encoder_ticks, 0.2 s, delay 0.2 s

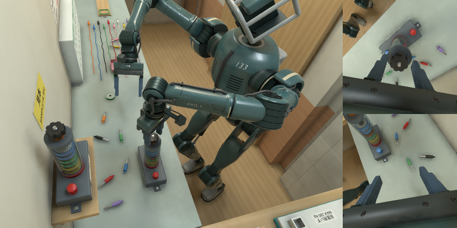R joints 128 47 -125 106 -58 43 -15, 507 -130 193, 31 51 -80, 85 -52 -1, 80. L joints 119 20 -113 73 120 -87 -24, 533 110 207, 0 0 -100, 94 33 0, 51. Torso joints 365. Base. Camera 788 509 856, -42 -52 -74, -84 54 9
3506,2586,626,3249,1393,2541,1877,80,3405,2272,761,2875,3411,1055,1777,51,365,0,0,2048

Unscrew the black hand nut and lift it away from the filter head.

3506,2586,626,3248,1393,2541,1877,80,3396,2274,760,2884,3404,1065,1784,51,365,0,0,2048
